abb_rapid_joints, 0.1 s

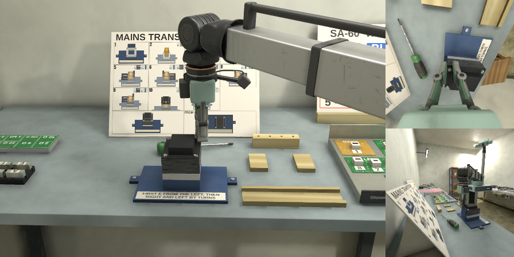R joints 46 92 168 168 0 -92 125, 602 -574 104, 0 0 -100, -15 99 0, 13. Torso joints 608. Base. Camera 566 285 505, 6 -91 -41, -100 -6 -2
MoveAbsJ [46.1,92.4,168.1,168.1,-0.1,-92.3,125.3], vmax, fine, tool0;
g_MoveTo 12.7;
Set_torso [608.1];
Set_base [0.0,0.0,0.0];

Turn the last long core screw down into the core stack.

MoveAbsJ [46.2,92.4,170.9,170.9,-0.1,-92.3,89.7], vmax, fine, tool0;
g_MoveTo 22.6;
Set_base [0.1,0.0,0.0];
